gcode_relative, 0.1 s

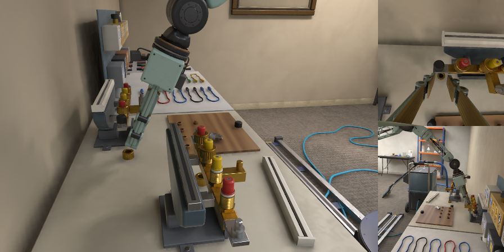R 1155 -20 69, 40 -5 -91, -13 -99 0, 41. Base. Camera 1117 659 379, -15 -91 -39, -99 16 1

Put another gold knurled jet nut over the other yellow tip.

G91 G1 X3.7 Y-0.3 Z-7.3
